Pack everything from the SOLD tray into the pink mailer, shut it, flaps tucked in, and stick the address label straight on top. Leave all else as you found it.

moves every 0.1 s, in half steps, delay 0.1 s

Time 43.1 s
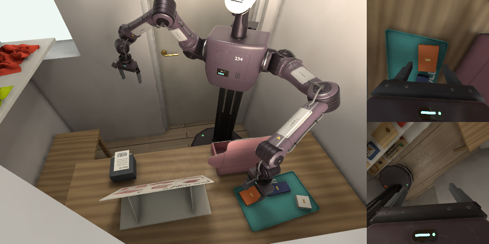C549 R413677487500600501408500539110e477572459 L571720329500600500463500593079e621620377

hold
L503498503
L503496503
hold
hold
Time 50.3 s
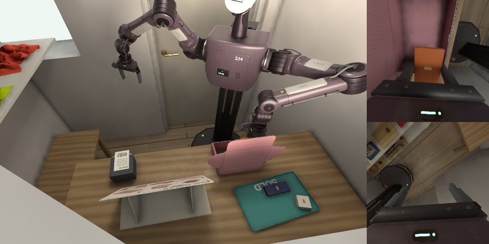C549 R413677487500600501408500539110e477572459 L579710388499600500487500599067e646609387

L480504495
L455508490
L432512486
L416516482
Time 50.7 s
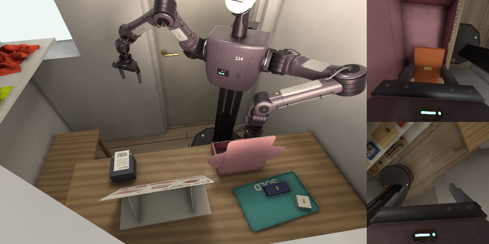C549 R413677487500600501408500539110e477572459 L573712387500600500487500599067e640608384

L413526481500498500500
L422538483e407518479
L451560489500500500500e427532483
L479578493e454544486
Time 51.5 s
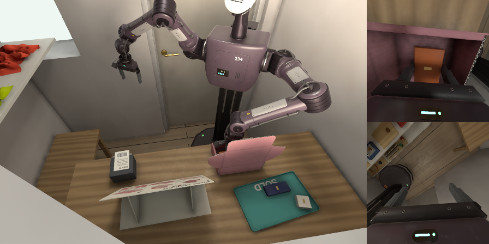C549 R413677487500600501408500539110e477572459 L553734382500600500487500599067e612619376

L502516501
hold
hold
hold
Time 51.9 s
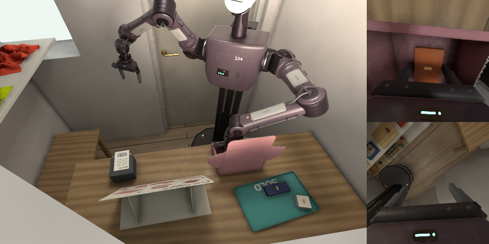C549 R413677487500600500408500539110e477572459 L553737382501600500487500599080e613625375

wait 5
L504498501
hold
hold
hold
L501472504
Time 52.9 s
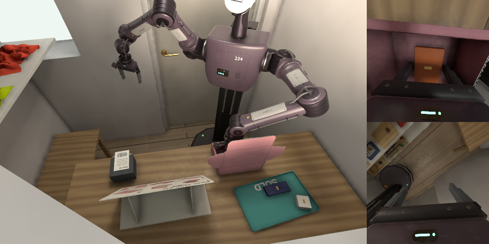C549 R413677487500600501408500539110e477572459 L553737382501600500487500599080e613624375

L501442504
L502416506
L504400507e520448511
L508394512498500501500e521438517
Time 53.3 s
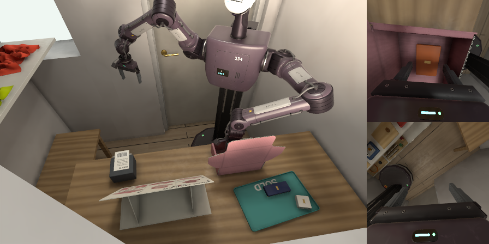C549 R413677487500600501408500539110e477572459 L553726382500600500487500599080e617619376

L509396518498498499496
L512396521498498499500
L514396521496498499494e521430529
L520396517e520414542
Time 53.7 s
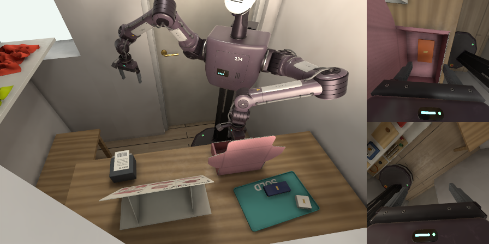C549 R413677487500600501408500539110e477572459 L555699386500600498486502599080e624601382

L522396512498498499495e526422547
L524396504e531432551
L526398490500498500500e534438555
L530402475500496500500e534442559
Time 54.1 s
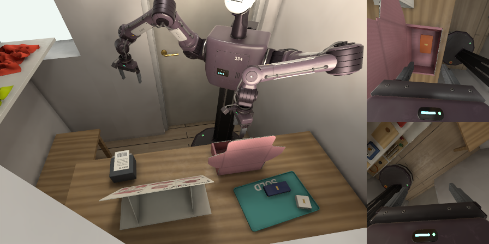C549 R413677487500600500408500539110e477572459 L559676388501600495484505599072e632585394

L534408459500498500496e529458552
L536420444e524476535
L540436428501498502500e514486521
L543454417
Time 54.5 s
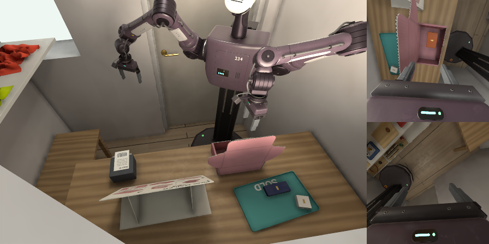C549 R413677487500600500408500539110e477572459 L566657377500600495483505598068e639579403

L545472410500498500496
L548492407500498500500
L549512409
L551536417498498501500
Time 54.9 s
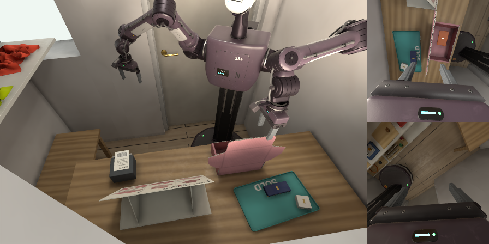C549 R413677487500600501408500539110e477572459 L576653357499600497481503598064e639580401

L552556427501498502500e502526477
L550574442e504530476
L545584454e509536474
L543592467500498500500e516550470
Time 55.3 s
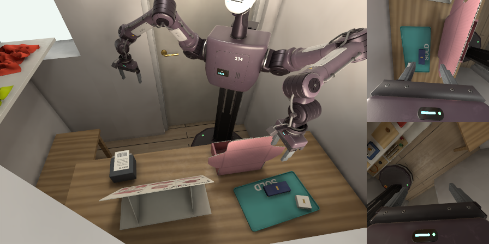C549 R413677487500600501408500539110e477572459 L587666342498600498481502598064e641587396

L540596478e522562469
L538600487500498500500e525568470
L537600491500498500500e523570473
L534600496500498500500e519568478
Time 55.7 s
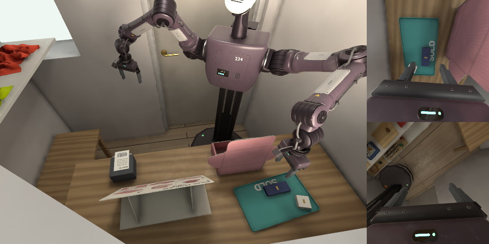C549 R413677486500600501408500539110e477572459 L595688337498600499479501598064e647601390

L531600499502498499500e515568481
L530598502e514570484
L531596506499498498500e511564488
L525578507499498498500e506552492
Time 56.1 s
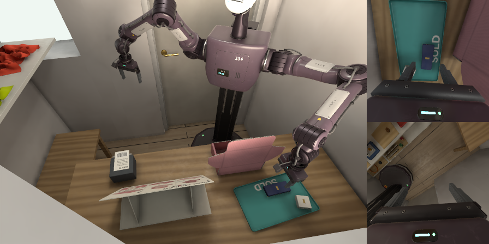C549 R413677486500600501408500539110e477572459 L602710336499600500478500598064e650616387

L516552506499498498500
L509524504
L503506503
hold
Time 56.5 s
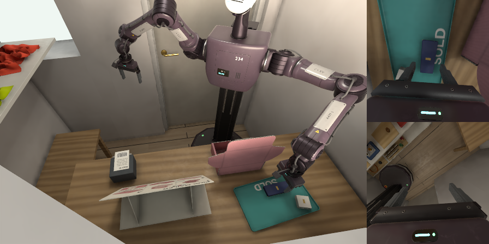C549 R413677486500600501408500539110e477572459 L605720337500600500477500597064e651620387

hold
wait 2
L499498502
hold
hold
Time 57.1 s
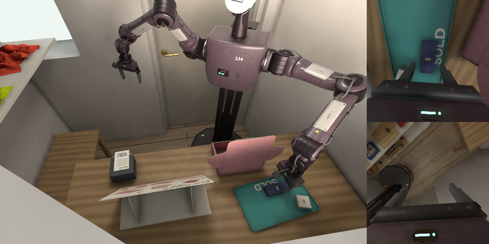C549 R413677487500600501408500539110e477572459 L605720337500600500477500597064e651620387

hold
L501524502500502500500
L501548502500504500500e491532490
L503554503
L503550503500502500500
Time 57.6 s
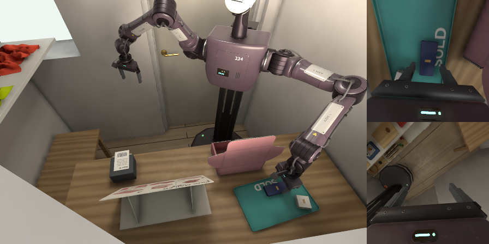C549 R413677487500600501408500539110e477572459 L605727337500600500479500598064e650625386

L501544502
L501536502
L501520502
hold
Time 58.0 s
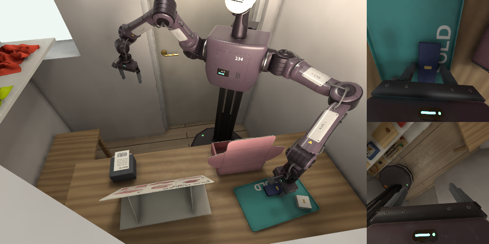C549 R413677486500600501408500539110e477572459 L605737337500600500480500598064e648628384

hold
L501498502500500500460
L501498502500500500460
L501498502500500500460
hold
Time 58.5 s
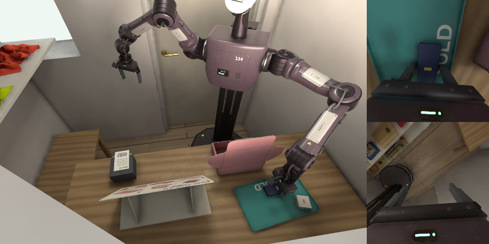C549 R413677487500600501408500539110e477572459 L605737337500600500480500598064e648628384

L501498502498500501460
L501498502498500501490
L501500502500500500490
L501500502500500500490
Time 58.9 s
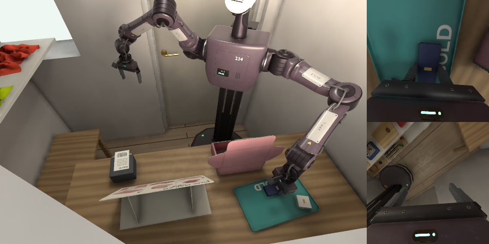C549 R413677487500600501408500539110e477572459 L605737337500600500480500598049e648628385

hold
hold
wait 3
L501474502
L501444502
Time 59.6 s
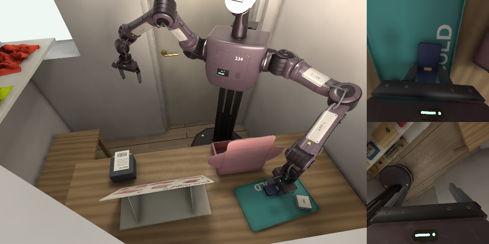C549 R413677487500600501408500539110e477572459 L605737337500600500480500598049e648628384

L494418500501500502500
L488404501499502502500
L477398500499502502500e502464506
L471400500499502502500e495458504
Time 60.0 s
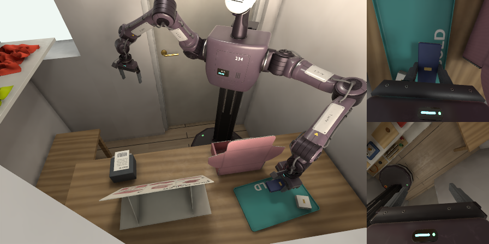C549 R413677487500600501408500539110e477572459 L603718337499600499480501598049e652621388

L467400501499502502500
L466400504499502502500e488460501
L467402507499502502500e480448502
L465402510498502501500e475434507
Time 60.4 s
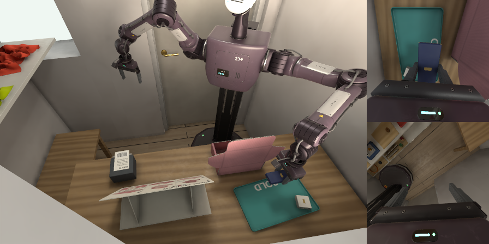C549 R413677486500600501408500539110e477572459 L597698337497600497481502598049e651614389

L465404514498502501500e472430510
L464404519498502501500e471430515
L463406525498502501500e469428521
L463410531e470430525
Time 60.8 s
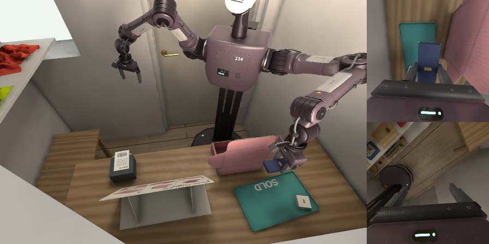C549 R413677487500600501408500539110e477572459 L587674340496600495483504598049e645595393

L465414543e475436530
L466422557500502500500e482446532
L469440575e492454538
L473458587e504468534
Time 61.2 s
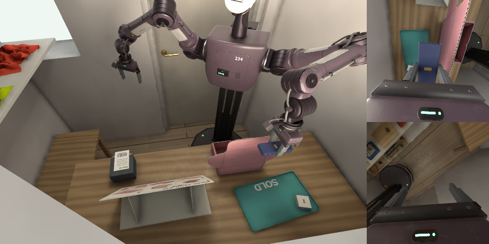C549 R413677487500600501408500539110e477572459 L579657351496600495484505599049e643583401

L479484595500500500500e515488523
L484510598e520502511
L493536591502502499500
L497556584
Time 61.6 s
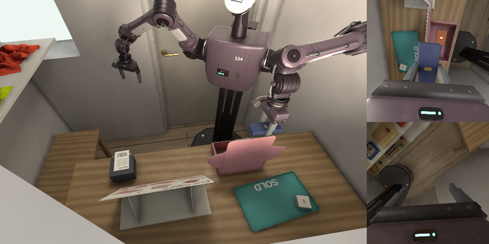C549 R413677487500600500408500539110e477572459 L575654369496600494484505599049e646581405

L501574570502502499500
L505586555502502499500
L508592541504500499500
L509596531504500499500
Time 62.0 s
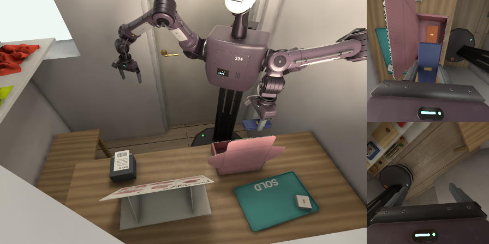C549 R413677487500600501408500539110e477572459 L575672386498600495486504599049e649589400

L510598520502502499500
L512600513502502499500
L512600507504502499500e486558458
L513596502e490570459
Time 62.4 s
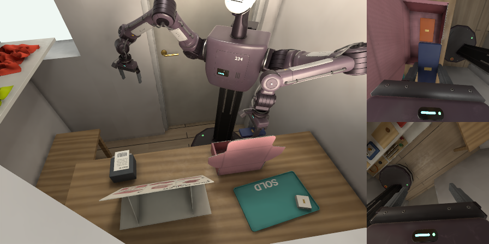C549 R413677487500600501408500539110e477572459 L577695390499600498487502599049e646599391

L511576501502500499500e493560469
L508552500502500499500e495544481
L506526500e497524490
Le501508498
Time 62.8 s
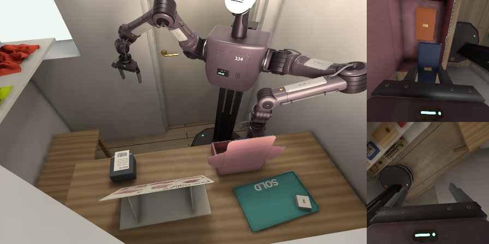C549 R413677486500600501408500539110e477572459 L579710389500600500487500599049e645609386

hold
hold
L475502493
L446510484
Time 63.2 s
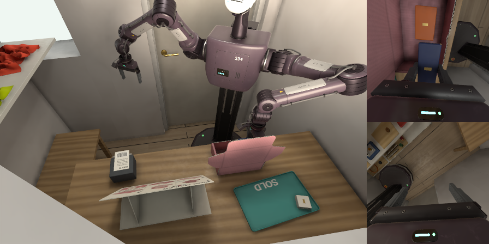C549 R413677487500600500408500539110e477572459 L578711389500600500487500599049e643609385

L421514479
L407520474
L414540477
L434560481e415530480
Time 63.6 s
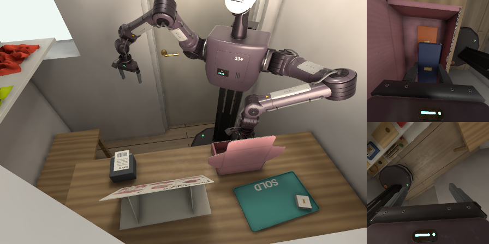C549 R413677486500600501408500539110e477572459 L560715384500600500487500599049e622612378

L468566488
L495562495
L506550498
L504536499498500501513
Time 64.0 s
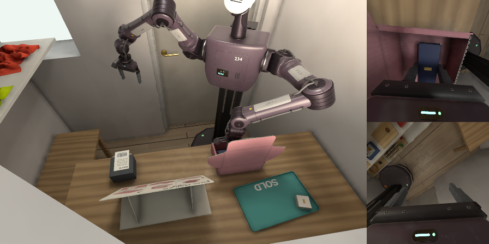C549 R413677487500600501408500539110e477572459 L553729382500600500487500599049e615619376

L502518501
hold
hold
hold
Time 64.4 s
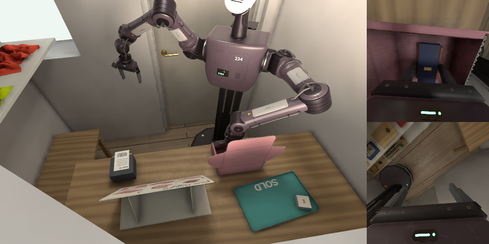C549 R413677487500600501408500539110e477572459 L553733381500600499487501599062e614621376

hold
hold
hold
L504500501
hold
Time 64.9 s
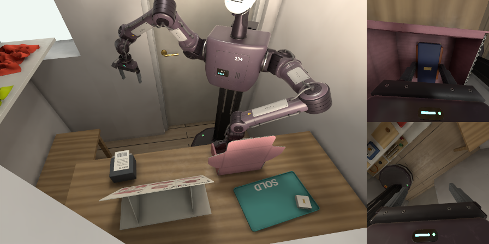C549 R413677487500600501408500539110e477572459 L553733381500600499487501599062e614620376

hold
hold
L502472501
L503444503e508466506
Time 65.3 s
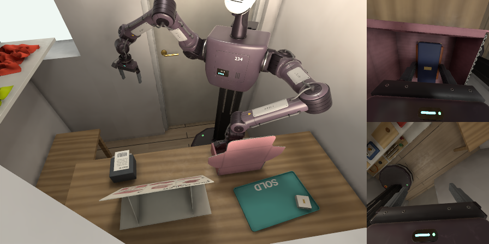C549 R413677487500600501408500539110e477572459 L554731382500600500487500599062e615619376

L504418505e513452511
L503402510500498500500e523446514
L511396516498494501500e528448519
L516398520494490500500e533448520
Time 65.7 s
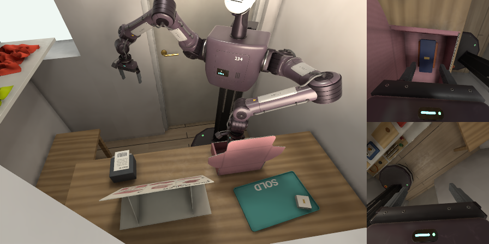C549 R413677487500600501408500539110e477572459 L554710383500600498485502599062e621608379

L521400523494488500500e534452524
L524398520494486502503e538448531
L527398515496484501500e538440539
L527398509496484501500e539432549
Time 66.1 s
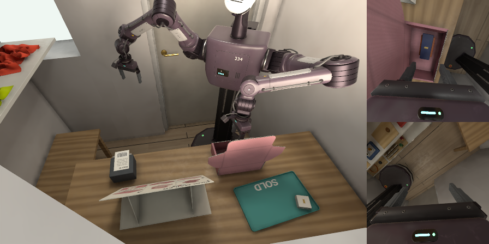C549 R413677487500600501408500539110e477572459 L558691387499600494476506597062e627599384

L529400498497486503500e542430561
L532402487499486502500e546446560
L533406470499484502500e541458557
L534414453499484504500e534472546
